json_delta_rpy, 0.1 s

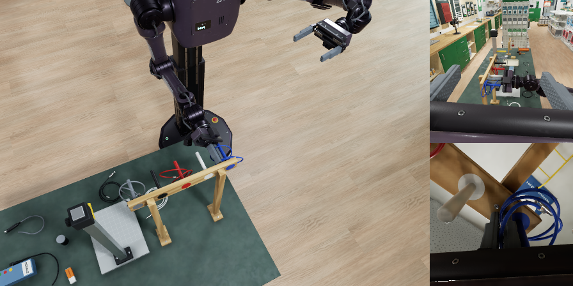R 625 -199 1207, 100 0 0, 0 71 -70, 5. L 502 167 1473, 14 -99 -7, -98 -13 -12, 110. Base. Camera 1031 -470 2174, -42 26 -87, 44 89 5

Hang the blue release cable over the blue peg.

{"right": {"position": {"x": 0.8, "y": -0.4, "z": -2.4}, "grip": 0.05}}
